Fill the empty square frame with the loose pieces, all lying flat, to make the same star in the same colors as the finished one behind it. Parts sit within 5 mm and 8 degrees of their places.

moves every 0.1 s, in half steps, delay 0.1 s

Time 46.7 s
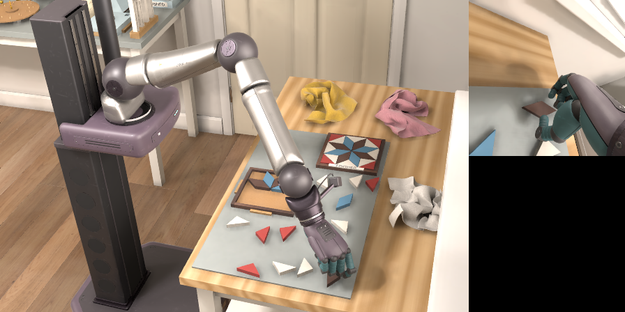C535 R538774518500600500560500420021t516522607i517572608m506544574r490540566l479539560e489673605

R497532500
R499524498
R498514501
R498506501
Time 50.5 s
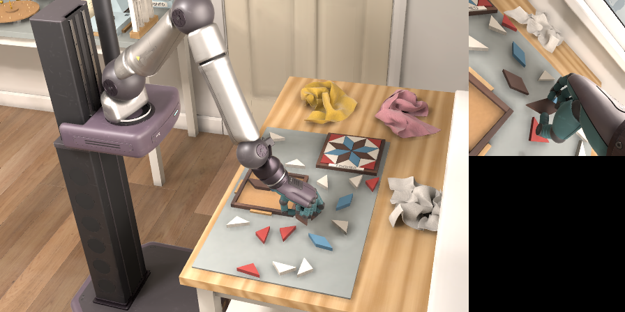C535 R523769565500600500600500494015t517526607i517567608m506544567r490541559l478540553e465642598

R469506588502454499500
R470508590502454499500
R471510587502454499500
R471514587500454500500
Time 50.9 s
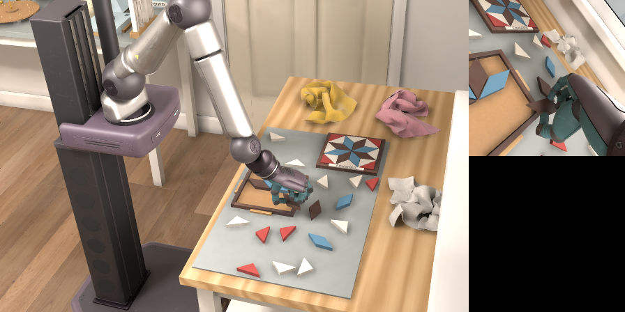C535 R518770580501600500598499521015t517526606i517567608m506544567r490541559l478540553e463640599

R472516578501458502500
R477518565501466502500
R484514543501476502500
R492508523t499502499i501496498m500500499
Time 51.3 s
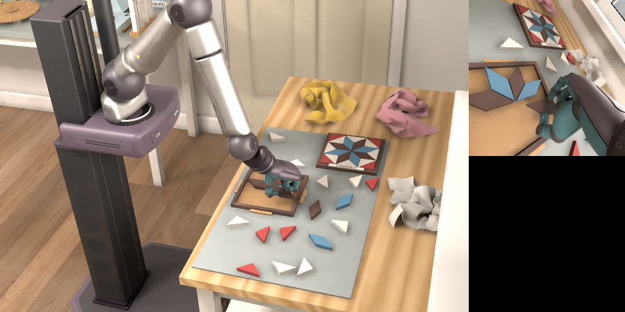C535 R514773591500600500591500541015t517526606i517567608m506544567r490541559l478540553e465641600

hold
hold
hold
hold
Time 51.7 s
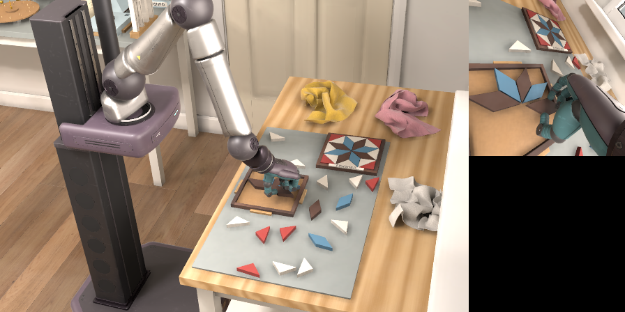C535 R513774592500600500590500543015t517526607i518567608m506544566r490541559l478540553e465641600

hold
hold
R499498498
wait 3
R498506501497504502500
R498512501493508505500
R500514503493508505500
R500510503
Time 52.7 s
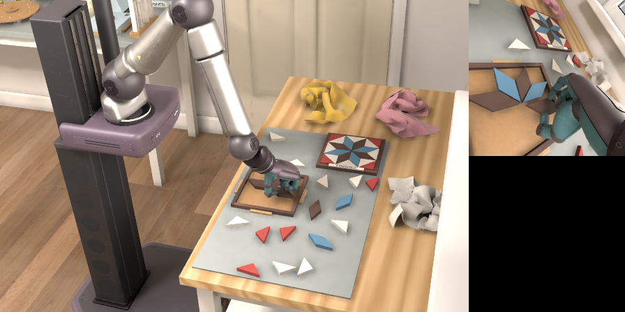C535 R513775592498600498591502541015t517526607i518567608m506544566r490541559l478540553e466641601

R499504506
R500502507
R499506506
R500510503
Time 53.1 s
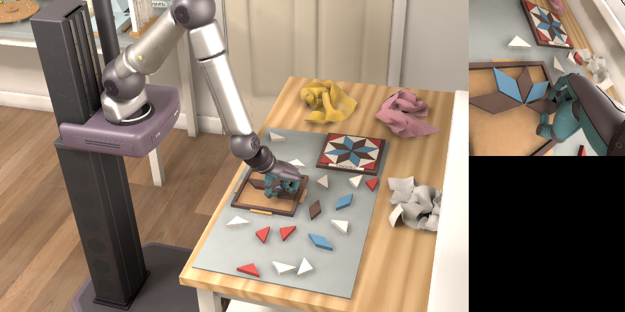C535 R514776593497600497592504539015t517526607i518567608m506544566r490541559l478540553e466642601

R498512501
R498510501t500501499i500497499
Ri500499500
Rt500499500i500501500
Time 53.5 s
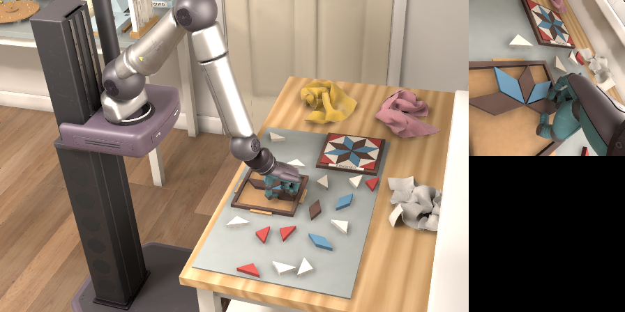C535 R514778593497600497592504539015t517526607i517567608m506544566r490541559l478540553e467643600

Rt500496501i500503500
Rt500495501i500504500
Rt500496500i500504500
Rt500499499m500500504r500500502l500500502
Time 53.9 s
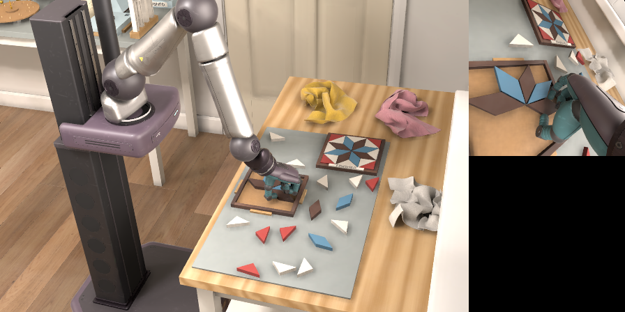C535 R514778593497600497592504539021t517522607i517571608m506544566r490541559l478540553e467643600

Rm500500506
Rm500500506
Ri499500500m500500504r500500502l500500502
hold
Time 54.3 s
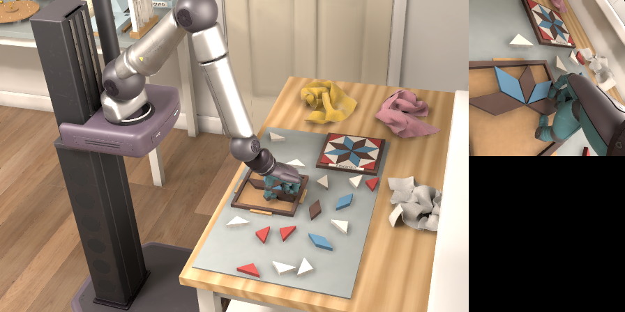C535 R514778593497600497592504539022t517521606i517572608m506544572r490541561l478540555e467643600

Rr500500502
Rm500500501r500500502l501500502
Rr500500502
Rr500500502
R497490500502500499500l500499501
R497476500505500494500r500499501
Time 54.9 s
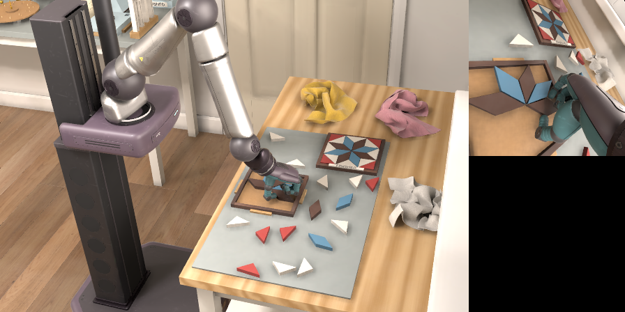C535 R514778594497600497592503539022t517521606i517572608m506544574r490541565l478540559e467643600

R501464487r500499501e485484503
R510462469505502497500e488486504
R523466442l501500501e497496500
R534470420502504499500e504508492
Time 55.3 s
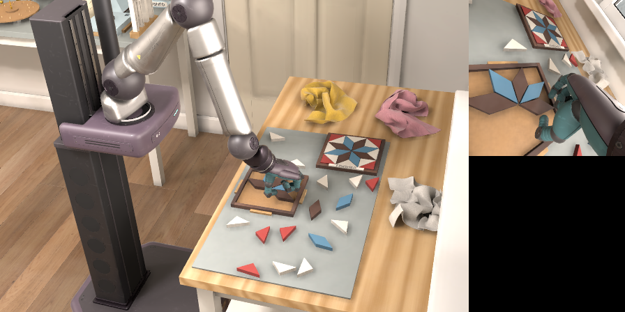C535 R515772589500600500592500539022t517521606i517572608m506544574r490540566l478539559e465641600

R540476401
R544482393500504500500
R545490390500504500500
R545498387500506500500
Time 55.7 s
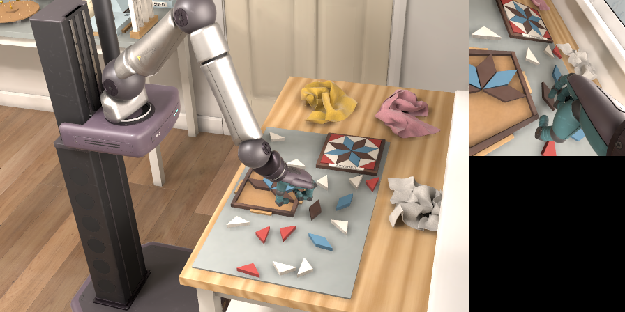C535 R523769572500600500593500537022t517521606i517572608m506544574r490540566l479539560e467645597

R544506388
R545514390499506498500
R540520404
R532524421499504498500e523564467
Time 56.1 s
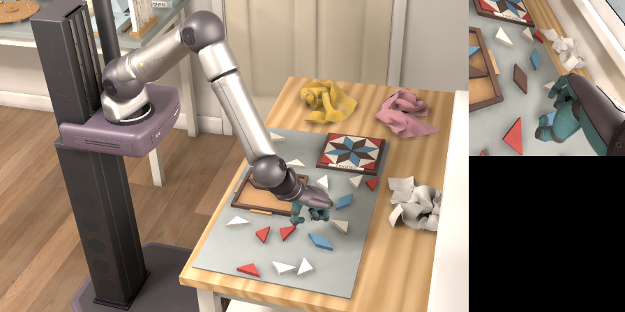C535 R531771553500600500594500534022t517521606i517572608m506544574r490540566l479539560e471655590

R520520449
R510512473
hold
hold
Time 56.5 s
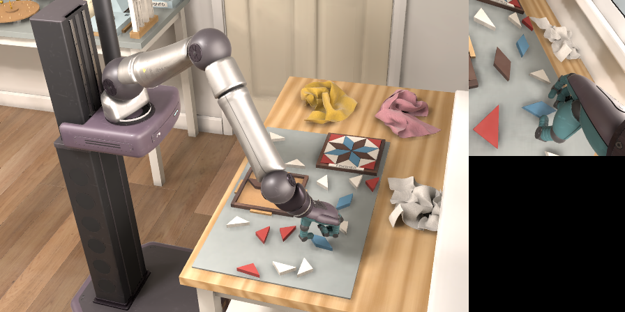C535 R534774546500600500594500533022t517521606i517572608m506544574r490540566l479539560e474662587

hold
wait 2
R498512501
R500526503
R498532501
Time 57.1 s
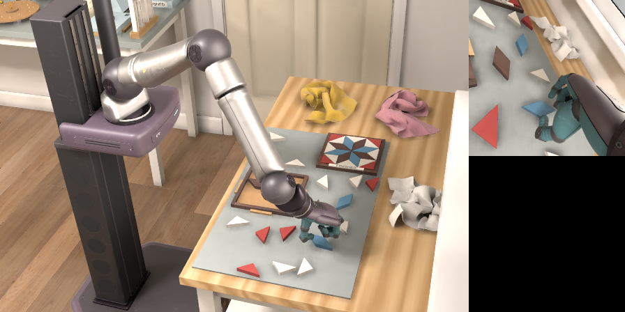C535 R534776547501600500594499533022t517521606i517572608m506544574r490540566l479539560e474663586

R498526501
R498514501
hold
hold
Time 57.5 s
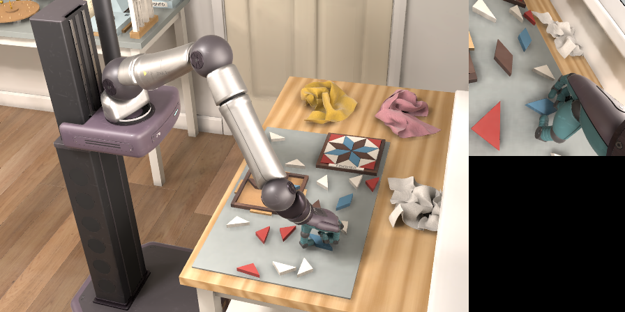C535 R534779547501600500594499533022t517521606i517572608m506544574r490540566l479539560e474665585

Rt501505500i501495500
hold
Rt500504500i500495500
Rt500502500i500495500
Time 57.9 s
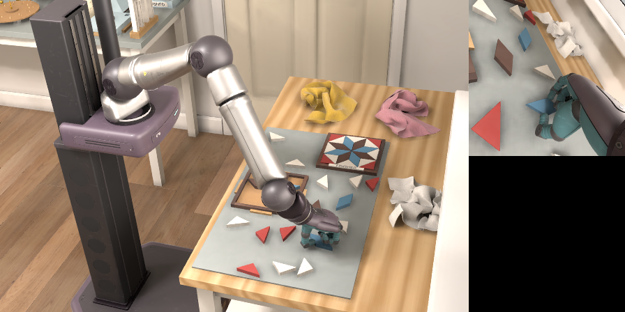C535 R534779547501600500594499533015t517525606i517568608m506544574r490540566l479539560e474665585

Rt499498500i500498499l500500499
Rt500500499i501497498m500500497r500500497l500500497
Rt500501499
Rt500504499i500497499m500500497r500500497
Rm500500497r500500497l501500498
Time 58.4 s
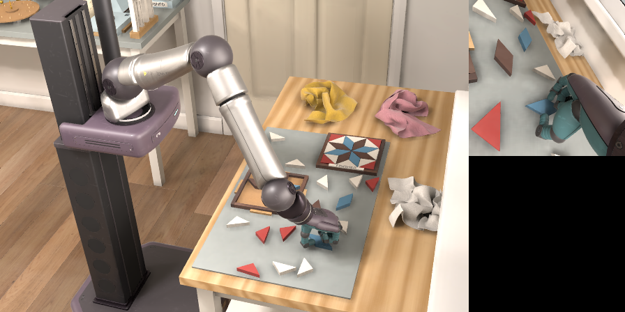C535 R534779547501600500594499533015t517525606i518566607m506544572r490540563l479539557e474665585

Rm500500497l501501498
R498500501t500502499m500500497r500501498l500501498
Rm500500497r500501498l500501498
hold
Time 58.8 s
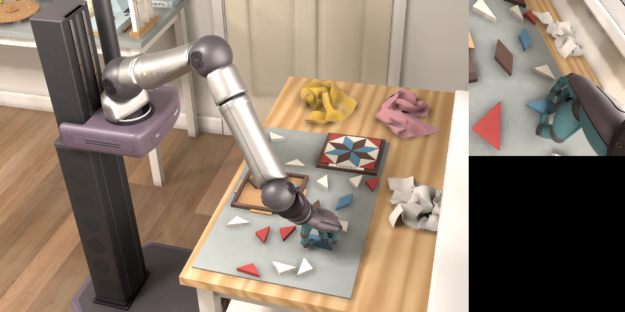C535 R534779547501600500594499533015t517526606i517567608m506544567r490541560l479541554e474665585

R498496501
R498490501
R498480501
R498472501
R492466510500506500500
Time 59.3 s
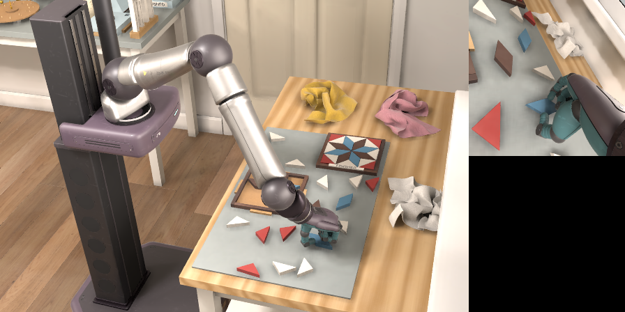C535 R534777547500600500594499533015t517526607i517567608m506544566r490541560l479541554e474663586

R482464527500514500500
R467466550500524500500
R450468575500534500500e471418550
R440474591500540500500
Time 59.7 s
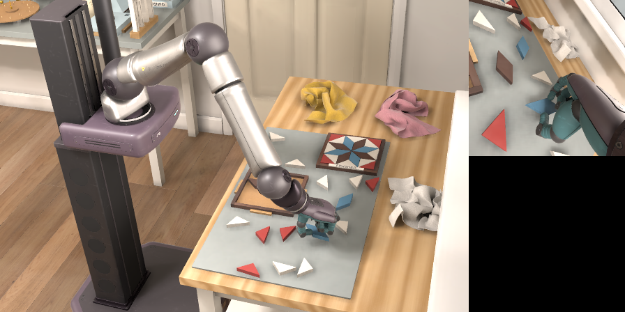C535 R531772552501600500597499524015t517526607i517567608m506544566r490541560l479541554e470653591

R433482599500544500500
R431490603501544502500
R428498602501544502500e473442556
R429506604501544502500e497458576
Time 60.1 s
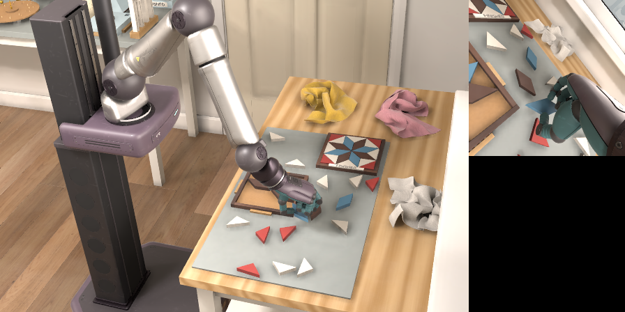C535 R520769568501600500600499499015t517526607i517567608m506544566r490541560l479541554e463640599

R429514604500544503500e524474600
R437520591500540503500e542492612
R449522570500534503500e550510609
R465518544500524500500e543516585
